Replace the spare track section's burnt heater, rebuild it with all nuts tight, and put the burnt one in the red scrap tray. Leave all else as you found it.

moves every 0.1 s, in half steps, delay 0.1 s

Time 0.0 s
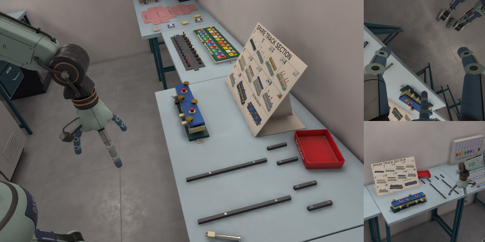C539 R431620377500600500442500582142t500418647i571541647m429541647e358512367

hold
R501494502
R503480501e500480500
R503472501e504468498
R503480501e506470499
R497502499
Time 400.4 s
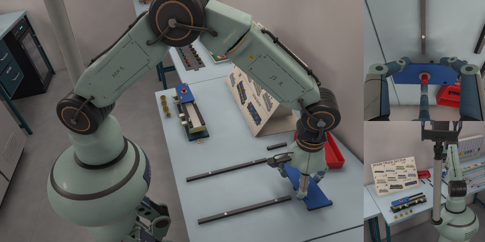C539 R558651362500600499530500595074t500458647i537524646m458524650e492535379

R434476580
R431478584
R432480581
R432480581
R431478584
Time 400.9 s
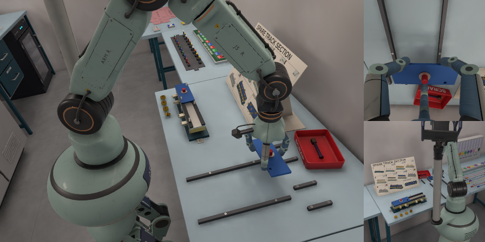C539 R539646384500600499530501595074t500458647i537524646m458524650e479521390

R433476583
R433478583
R431480584
R433482583
R434484585
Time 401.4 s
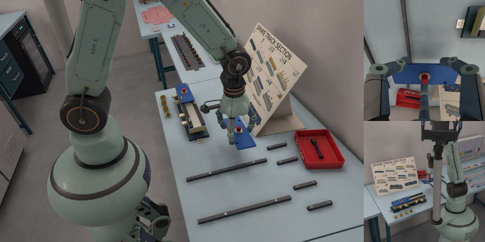C539 R520640407500600499530501595074t500458647i537524646m458524650e464512399

R435486582
R433490583
R432494585
R432496585
R434498585
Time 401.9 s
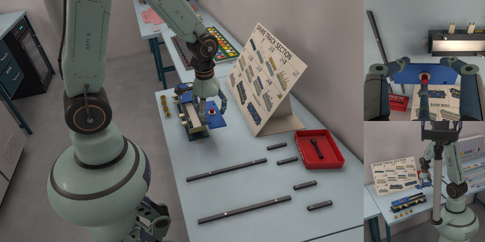C539 R501638430500600499530501595074t500458647i537524646m458524650e453508405

R440504578
R448508566
R460514550
R474518535
R488520518
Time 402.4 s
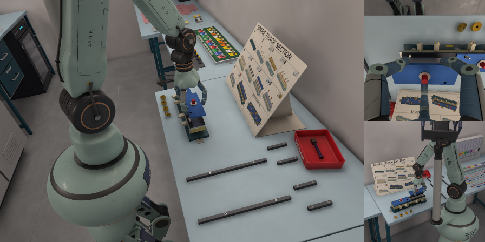C539 R487641445500600499530501595074t500458647i537524646m458524650e451509411

R496520506
hold
R500504500
hold
hold
R500498500
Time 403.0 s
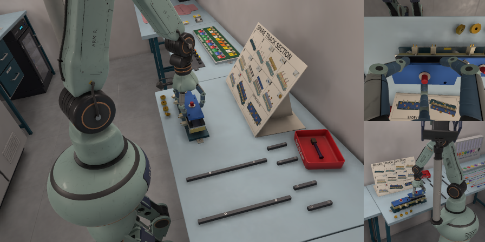C539 R487644446500600500530500595074t500458647i537524646m458524650e453510413

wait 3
R500500500
R500502500501500497500
R499502498500498496500
hold
R498500501501500497500
R498502501501500497500
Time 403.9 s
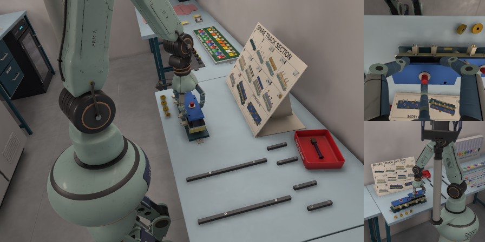C539 R487645446502600500530499596074t500458647i537524646m458524650e452510413

R499502498501498497500
R499502498501498497500
R499504498
R498506501499500498500
R500506500
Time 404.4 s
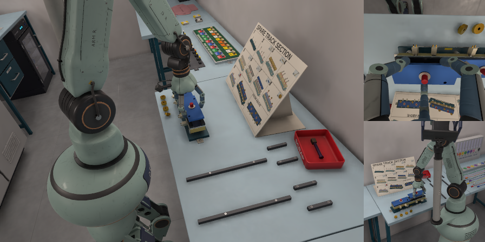C539 R487646446504600501529498596074t500458647i537524646m458524650e452510413

R500508500
R500510500
R500508500
R500504500
hold
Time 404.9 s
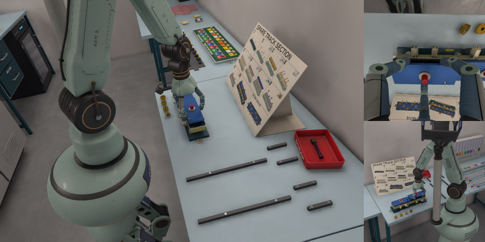C539 R487648446504600501529498596074t500458647i537524646m458524650e454511415

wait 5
R500500500
R500504500
R500506500
R500506500
R499506498
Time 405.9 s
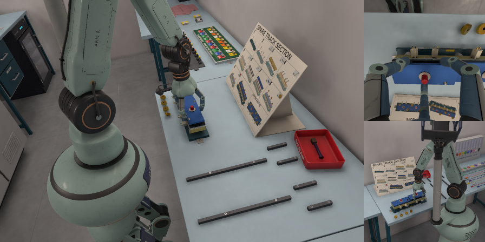C539 R487649446504600501529498596074t500458647i537524646m458524650e455511415

R499506498
R500506500
R500508500
hold
R500502500
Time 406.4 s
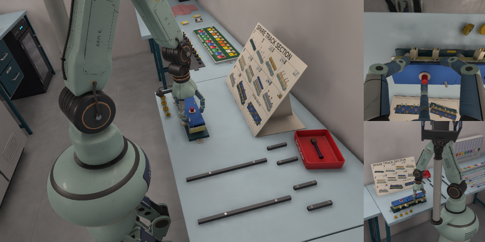C539 R487651446504600501529498596073t500458647i537524646m458524650e456512417

hold
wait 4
Rt500497500i502500500m509495499
Rt500499500i500500501m500500501
Rt500498500i502501500m498501500
R500498500t500497500i502503500m496502500
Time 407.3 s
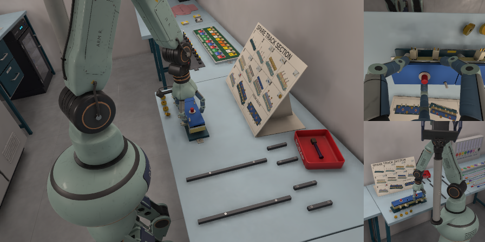C539 R487651446504600501529498596076t500456647i538523646m457525650e456512417

R500488500t500486500i510507500m490506500
R500476500i510505500m487508498
R500466500t500492500m491505497
R500466500i503500500m498501497
R500480500m503498498
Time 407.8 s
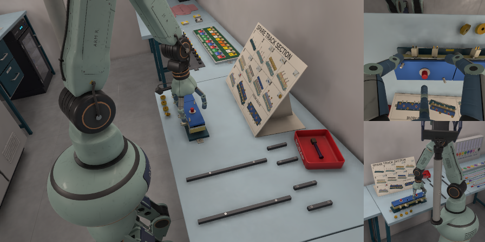C539 R487646446504600501529498596101t500443647i548529646m445532648e451509412

Rm505497499
Rm505498499
R500500500
R498498501t500504500i495497500m504498500
R492488508500496500500t500510500i490494500m510494500
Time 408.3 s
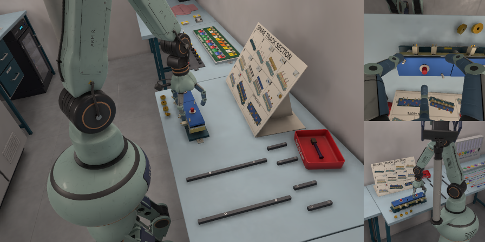C539 R487644446504600501529498596097t500444647i548528647m451529647e451509412

R486480517500492500500t500510500i490494500m510494500
R473478533500486500500t500507500i490494500m510494500
R458482549498478501500t500511500i490494500m510494500
R445488565498468501500t500512500i490494500m510494500
R435492578499460503500t500512500i490494500m511494500
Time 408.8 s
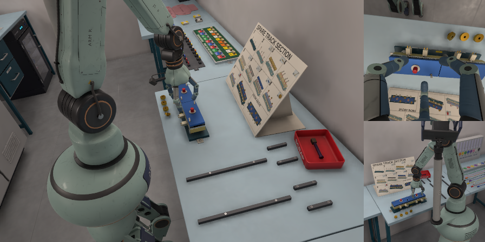C539 R479639454504600500515499599065t500459647i534520647m465520647e445508413

R432498581500454504500t500513500i490494500m511494500
R433504583500450504500t500504499i499499499m502499499
R438514585500448504500t500507498i493496498m507496498
R444524587500448504500t500505500i496497500m504497500
R453538588502448504500t500504501i497498501m503498501
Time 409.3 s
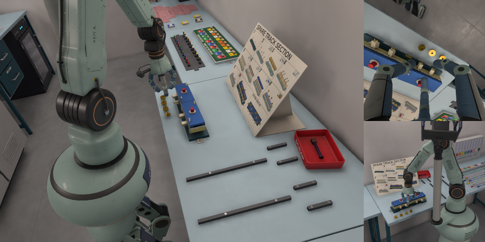C539 R461640477502600500470501595039t500473646i524514646m476514646e443512427

R463552586501452502500t500500501i500500501m500500501
R475560578501460502500t500507498i492495497m509495497
R486560569502466504500t500501500i499499500m502499500
R501550548503476501500
R511536530503486501500
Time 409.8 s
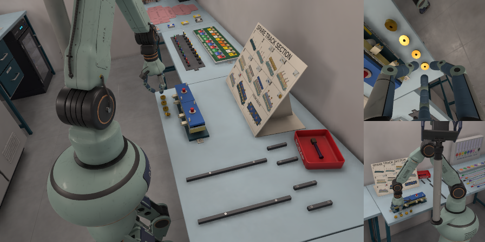C539 R453654498500600499436500576027t500478646i519511646m482511646e444524448

R509518516
hold
hold
hold
hold
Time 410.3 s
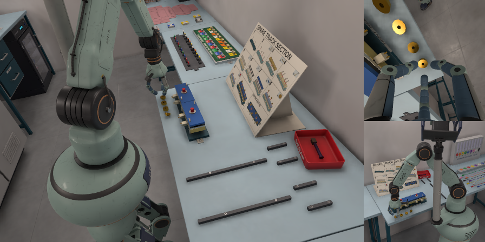C539 R454658501500600500433499574031t500476647i521512647m480512647e445526450

hold
hold
R504520500
R506536499499500498500
R504536500
R502528499
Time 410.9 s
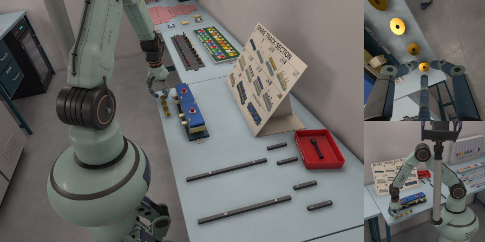C539 R455664501500600500433500574031t500476647i521512647m480512647e447529453

R502514499
R500504500
hold
hold
Rt500506500i496498500m504497500
hold
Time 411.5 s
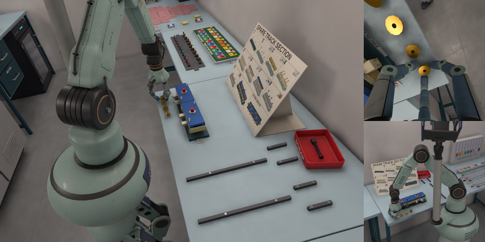C539 R455665501500600500433500574030t500477647i520511647m480511647e447531454

Rt500506500i495498500m505497500
Rt500506500i495498500m505497500
Rt500502499i499499499m502499499
Rt500507496i492495495m509495495
R500502500t500512493i484490491m516490490
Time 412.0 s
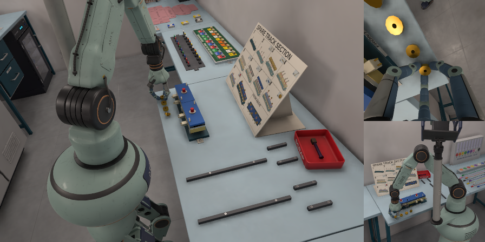C539 R455665501500600500433500574021t500483647i517510646m484509647e447530454

Rt500516491i480488488m521488487
Ri480489489
Rt500515493i481490489
hold
Rt500514493i480491489
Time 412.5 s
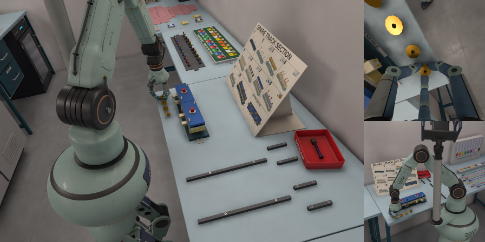C539 R455666501500600500433500574019t500484646i516508646m485509646e447531454

hold
hold
R500492500
R500484500
R500474500500496500500
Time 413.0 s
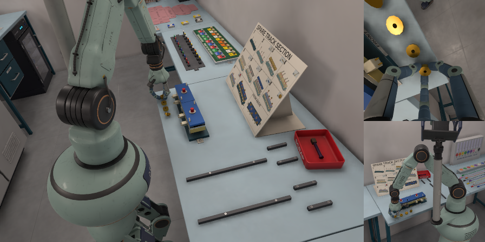C539 R455664501500600500433500574019t500484646i516509646m484509646e447530453

R500462500500488500500
R503446501500468500500
R506434504500446500500
R518428506500424500500
R532428504498410501500
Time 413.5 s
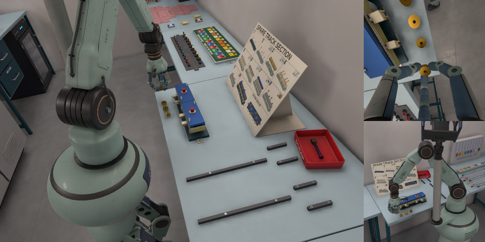C539 R457649501500600501409500542019t500484646i516509646m484509646e445522445

R544442501498406501500i480491489m520487487
R552458495500406500500
R563472490500404500500
R571488483500406500500
R574498484500414500500
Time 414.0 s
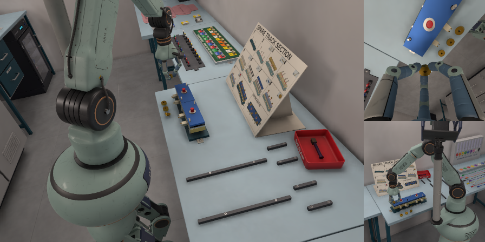C539 R473638499500600500411500455019t500484646i515509646m484509646e450519438

R567506484500428500500
R549514488500448500500
R531518491501466497500
R516520496501484497500
R504520498500494500500
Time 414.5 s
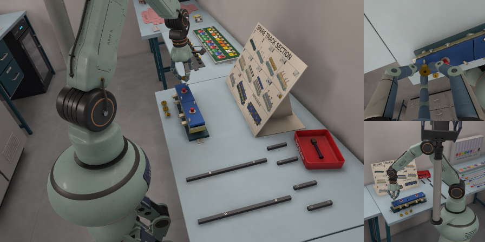C539 R485642497500600500438500421019t500484646i515509646m484509646e455522439

R500512500
hold
hold
R500500500
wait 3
R500500500
R503502501499502498500
R505506502499504498500
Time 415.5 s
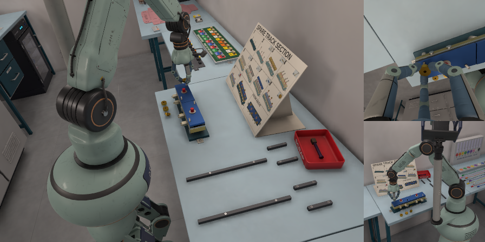C539 R485643497500600500439500421019t500484646i515509646m484509646e456523440

R503510503i481492489m521488487
R503510501
R500510500
R500510500
R500510500
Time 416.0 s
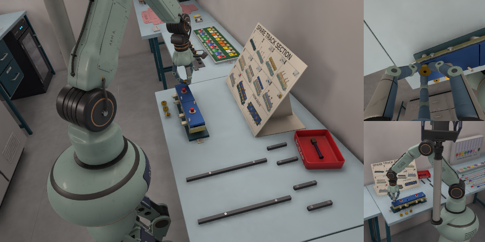C539 R485646497500600500437500422019t500484646i515509646m484509646e457524441

R500508500
hold
hold
R500502500500514500500
R500502500500532500500
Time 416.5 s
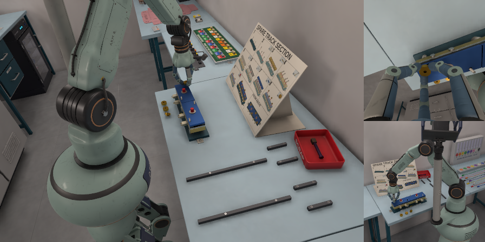C539 R485647497500600500434500425019t500484646i515509646m484509646e457525442

R500502500500566500500
R500502500500600500500
R500502500500614500500
R500502500498616501500
R500502500498616501500
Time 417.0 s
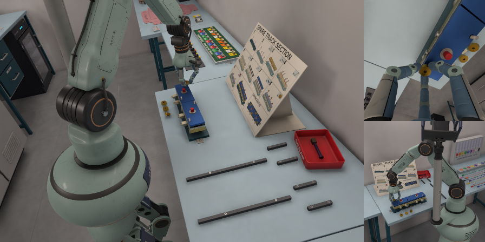C539 R485647497500600500400500503019t500484646i516509646m485509646e457525442

R501502502500616500500
R499502503500616500500
R499500503500616500500i479493489
R501500502500618500500
R502500504500616500500
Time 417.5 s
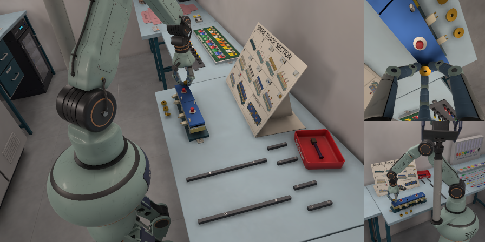C539 R485647497500600500457500590019t500484646i516508646m485509646e457525442

R502500504500616500500
R502500504500618500500
R502500504500616500500
R502500504500618500500
R503500503501616497500i479494489m520487487
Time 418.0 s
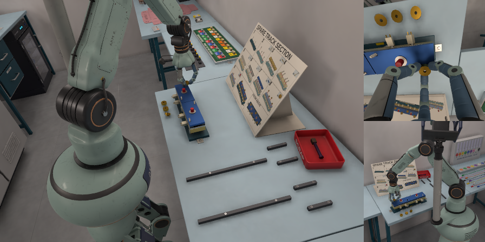C539 R485647497499600500561501579019t500483646i516508646m485509646e457525442

R503500503501616497500
R503500503500618500500
R505500502500616500500
R504500500500616500500
R503500501502616499500i480495490m521489487
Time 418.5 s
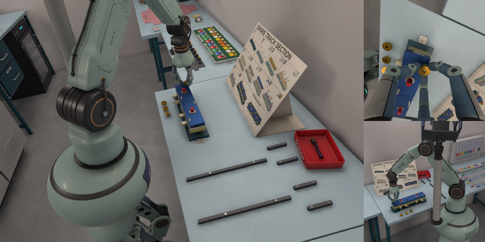C539 R485647497500600500599500483019t500483646i515508645m484508646e457525442

R504500500502618499500
R504498500500618500500
R502498499500616500500
R502500499499618498500
R502498499499616498500
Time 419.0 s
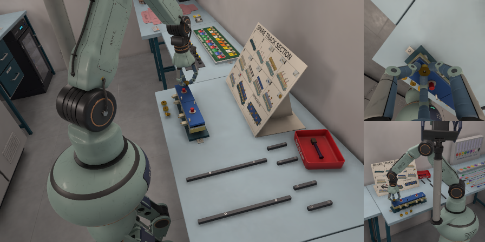C539 R485647497500600500529500404019t500483646i514509645m483508646e457525442

R502498499500608500500t499515493i482493491
R502498499500568500500
R502498499500524500500
hold
hold
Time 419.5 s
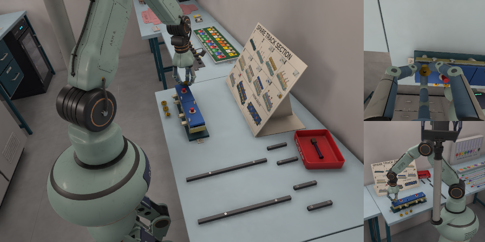C539 R485647497500600500476500403019t500484646i515509646m484508646e457525442

R500500500500486500500t500507497i490496496m512494495
R500500500500466500500t500500499i499500500m501500500
R501498497500432500500t500498500i502501500m498501500
R501500497500400500500t500496500i504501500m497503500
R500500500500386500500
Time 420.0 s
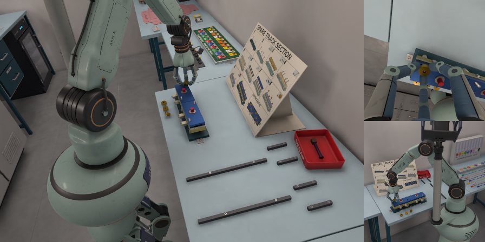C539 R485647497500600500525500403025t500480646i516511646m480509647e457525441

R500500500500384500500
R500500500500384500500t500498500
R500500500500386500500i501500500
R500500500500386500500
R500500500500384500500t500499500i501500500
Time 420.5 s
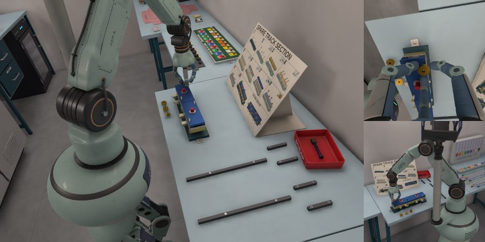C539 R485647497500600500598500479029t500478646i519511646m479511647e457525442

R500500500500386500500
R500500500500384500500i501500500
R500500500500384500500
R500500500500384500500m500501500
R500500500500384500500
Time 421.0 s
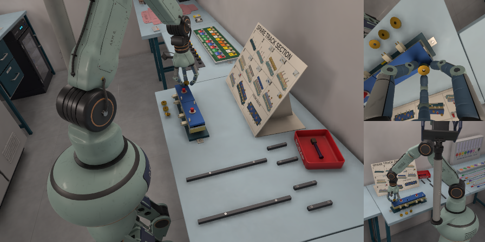C539 R485647497500600500564500577030t500477646i520511646m479511647e457525441

R500500500500382500500
R499500498500384500500
R499500498498386501500
R500500500498384501500
R499500503500382500500
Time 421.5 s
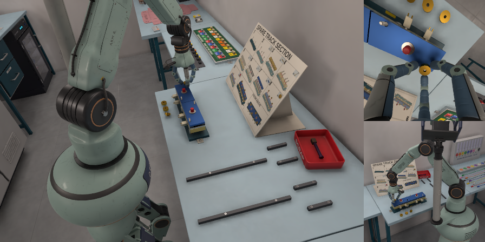C539 R485647497500600500459500591030t500477646i520511646m480512647e457525442

R500500500500384500500
R500500500500384500500
R500500500500386500500
R500500500500384500500
R500500500500382500500
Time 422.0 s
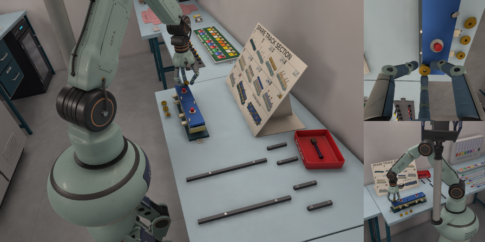C539 R485647497500600499400500505030t500477646i520511646m480512647e457525442

R500500500501384502500
R500500500501386502500
R500500500502394499500
R500500500502434499500
R500500500500476500500
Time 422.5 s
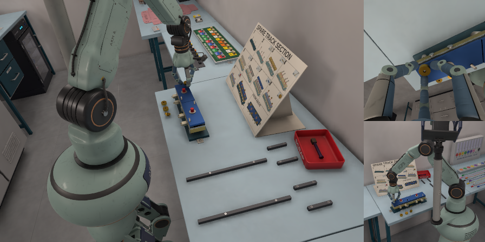C539 R485647497500600500437500422030t500477646i520511646m480512647e457525441

hold
hold
Rt500504500i496498500m505497500
R499500498500502500500
R500500500500506500500t500504500i496498500m505497500
R500500500500512500500t500504500i496498500m501500499
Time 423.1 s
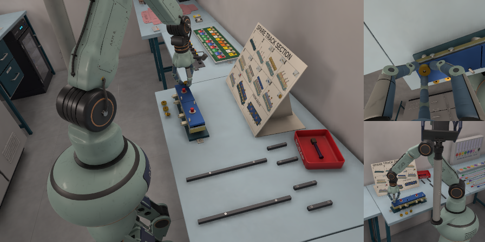C539 R485647497500600500438500422024t500480646i517510646m482510647e457525442

R500500500500528500500t500499500i498499500m500500499
R500500500500550500500t500505498i493496497m509494496
R500500500500578500500t500510495i487493493m515491493
R500500500500602500500t500507497i490496495m510493496
R500500500500610500500t500508496i488496494m511492494
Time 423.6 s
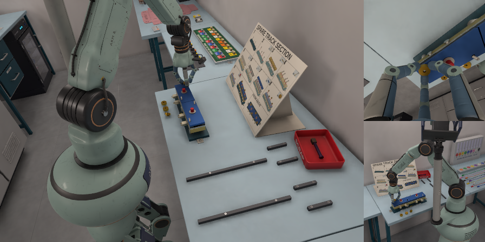C539 R485647497500600500408500460020t500482646i516507646m485510646e457525441

R500500500500612500500t500509496i486496493m512491493
R500500500498614501500t500511495i484495492m514489492
R500498500498612501500t500512494i482494490m516488490
R501498502500614500500t500513493i480493489m518487489
R501498502500616500500t500514493i479493488m519487488
